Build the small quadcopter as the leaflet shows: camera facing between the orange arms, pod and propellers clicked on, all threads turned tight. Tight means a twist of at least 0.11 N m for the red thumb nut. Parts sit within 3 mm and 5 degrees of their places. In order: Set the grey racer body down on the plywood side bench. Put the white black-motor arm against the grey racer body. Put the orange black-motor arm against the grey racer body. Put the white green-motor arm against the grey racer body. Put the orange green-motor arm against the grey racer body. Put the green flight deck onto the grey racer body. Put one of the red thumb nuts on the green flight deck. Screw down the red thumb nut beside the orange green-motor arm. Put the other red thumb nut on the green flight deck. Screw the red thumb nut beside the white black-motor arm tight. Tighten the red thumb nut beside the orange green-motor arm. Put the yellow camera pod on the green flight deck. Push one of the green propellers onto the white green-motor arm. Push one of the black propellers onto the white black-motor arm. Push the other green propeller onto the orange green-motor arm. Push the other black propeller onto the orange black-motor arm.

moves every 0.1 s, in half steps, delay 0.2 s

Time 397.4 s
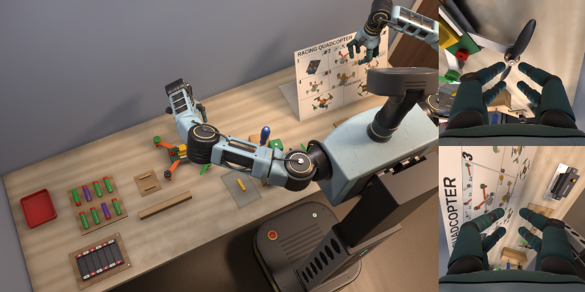C561 R636802510500600500565500424022t519481631i519519631m481519631r481482631e705763480 L489848464534594497509500600019t518517631i519482631m481482631r481517630e493768397

Lt500495500i500504500m500504500r500496500
hold
Lt500495500i500504500
Lt500495500i500504500m500504500r500496500
Lt500495500i500504500
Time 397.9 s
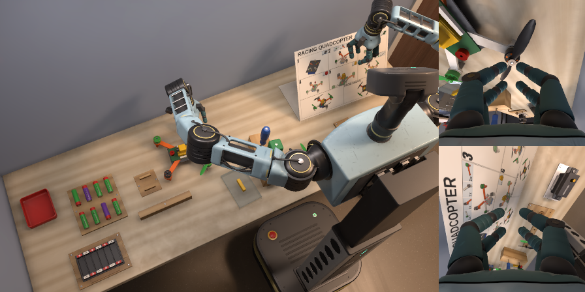C561 R636802510500600500565500424022t519481631i519519631m481519631r481482631e705763480 L489848464534594497509500600011t518513631i519486631m481486631r481514630e493768397

Lt500495500i500504500m500504500r500496500
Lt500495500i500504500m500504500
Lt500496500i500504500r500496500
Li500504500m500504500
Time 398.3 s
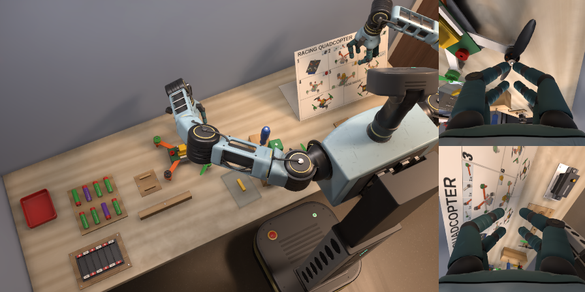C561 R636802510500600500565500424022t519481631i519519631m481519631r481482631e705763480 L489848464534594497509500600001t518507631i519490631m481489631r481510630e493768397

Li500505500m500504501r500496501
L501502497t500499500r500496501
L501508497t500498499i500502499m500501500r500501500
L501514497t500495498i500506497m500505497r500495497
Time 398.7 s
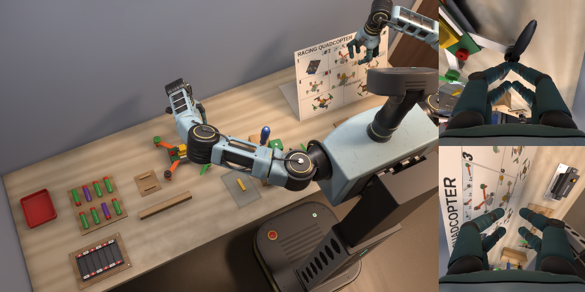C561 R636802510500600500565500424022t519481631i519519631m481519631r481482631e705763480 L489848464534594497509500600000t518506632i519493632m481493632r481507632e493769397

L501522497t501484492i500522488m500521488r500480488
L501530497t501474484i500536474m500534475r500466475
L501536497t501470479i500541466m500539467r500461467
L498532496
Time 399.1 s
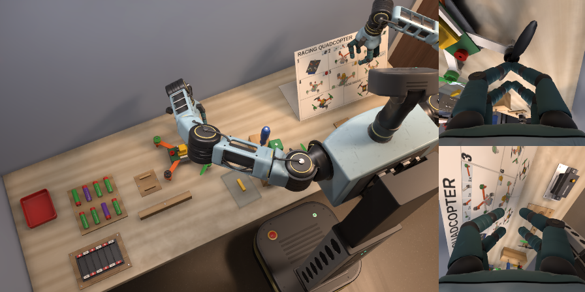C561 R637802509500600500565500424022t519481631i519519631m481519631r481482631e705763481 L489849464533594497509500600000t518505631i519493631m481495630r481505630e493769398

L498522496
L498512496m500537468
L498502496
L500498496
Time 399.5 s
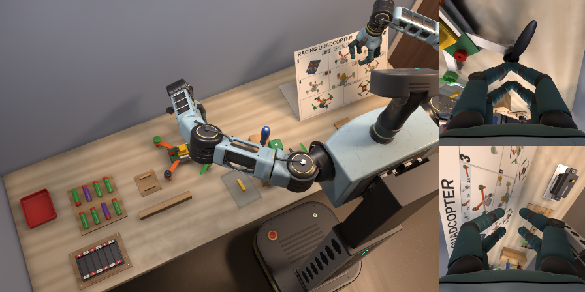C561 R637802509499600500565500424022t519481631i519519631m481519631r481482631e705763481 L489849464532595497509500600000t518505631i519493631m481495630r481505630e493769398

L500498496
hold
L500498496
hold
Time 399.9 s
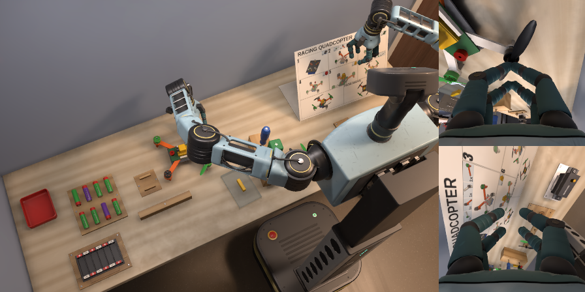C561 R636802510500600500565500424022t519481631i519519631m481519631r481482631e705763481 L489849464534594497509500600000t518505631i519493631m481495630r481505630e493769398

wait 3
Lt500473482i500538470m500534472r500466472
Lt500488492i500521487m500518488r500482488
Lt500506499i500498498m500496499r500504499
Lt501513500i500489500m500487501r500513501
Lt501514501i500486501
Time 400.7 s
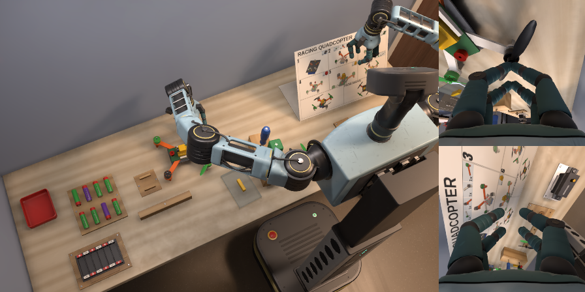C561 R636802510500600500565500424022t519481631i519519631m481519631r481482631e705763480 L489849464534594497509500600000t518506630i519494630m481494630r481506630e493769397

Li500488502
Lt500504501i500495501
hold
L501502497t500499500
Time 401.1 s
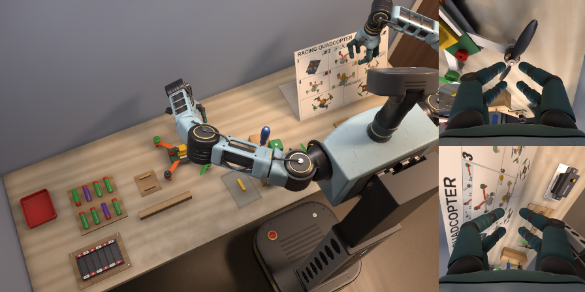C561 R636802510500600500565500424022t519481631i519519631m481519631r481482631e705763480 L489849464534594497509500600022t519519631i519481631m481483631r481517631e493769397

L501508497
L501512497
L501512497
L501508497
hold
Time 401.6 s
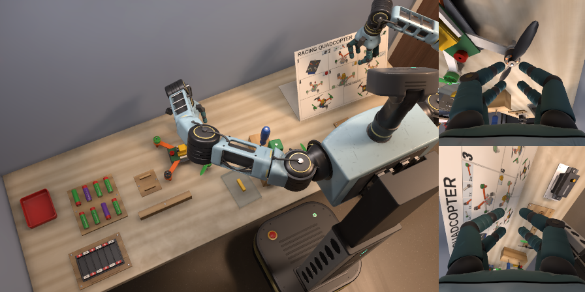C561 R636802510500600500565500424022t519481631i519519631m481519631r481482631e705763480 L489850464534594497509500600021t519518631i519482631m481482631r481518631e493770398

hold
hold
Lt500495500i500505500m500505500r500495500
hold
Lt500495500i500505500
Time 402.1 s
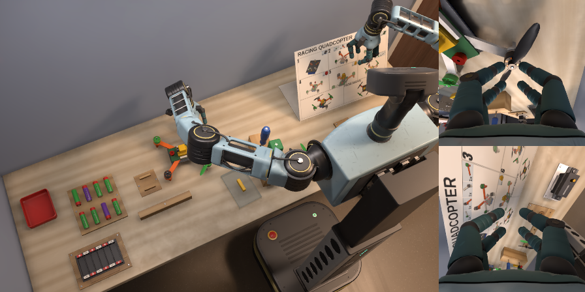C561 R636802510500600500565500424022t519481631i519519631m481519631r481482631e705763480 L489851464534594497509500600021t519518631i519482631m481482631r481518631e493770398

Lt500494500i500505500m500505500r500495500
Lt500494500i500505500m500505500r500495500
Lt500499500i500501500m500505500
Lm500505500r500495500
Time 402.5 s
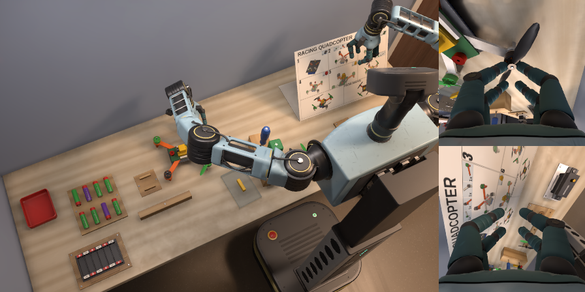C561 R636802510500600500565500424022t519481631i519519631m481519631r481482631e705763480 L489851464534594497509500600010t519513632i519486632m481488631r481512631e493770398

Lm500505500r500495500
Lm500504500r500495500
Lt500494498i500506498m500503498r500497498
Lt500491497i500511496m500508496r500493496
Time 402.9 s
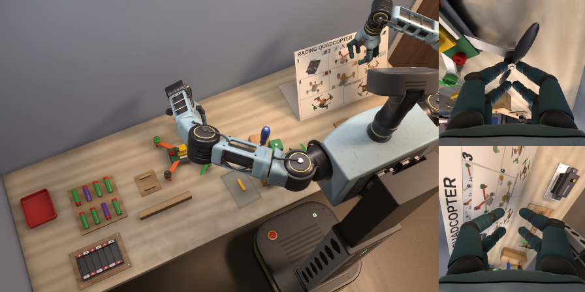C561 R636802510500600500565500424022t519481631i519519631m481519631r481482631e705763480 L489851464534594497509500600011t519513632i519486632m481493631r481507631e493770398

Lt500488495i500515493m500512493r500489493
Lr500489494
L501494497
L501490497t500490496i500513495m500508496r500492496
Lt500491497i500512496m500507497r500493497
Lt500491496i500514495m500508496r500492496
Lt500490496i500515494m500510495r500490495
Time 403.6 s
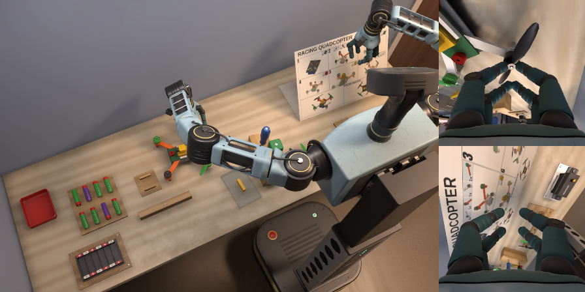C561 R636802510500600500565500424022t519481631i519519631m481519631r481482631e705763480 L489850464534594497509500600010t519512632i519486632m481494630r481506630e493770398

Li500516493
hold
hold
L502502499
L502506499
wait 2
